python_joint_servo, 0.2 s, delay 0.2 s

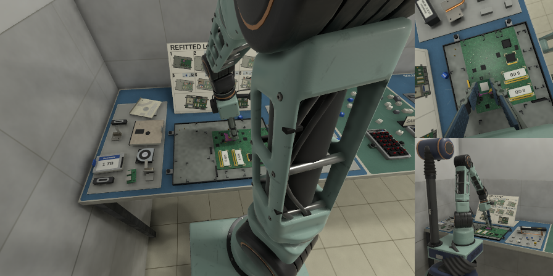R joints -36 12 -30 123 -12 49 105, 401 -14 905, -1 -26 -97, -100 1 0, 33. Torso joints 269. Base. Head -6 52. Camera -5 128 1398, 61 -6 -79, -10 -99 0
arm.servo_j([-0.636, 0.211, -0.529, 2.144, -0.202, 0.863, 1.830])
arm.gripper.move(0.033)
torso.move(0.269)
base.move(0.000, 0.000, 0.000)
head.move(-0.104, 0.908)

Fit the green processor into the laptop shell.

arm.servo_j([-0.634, 0.248, -0.517, 2.139, -0.184, 0.833, 1.834])
arm.gripper.move(0.027)
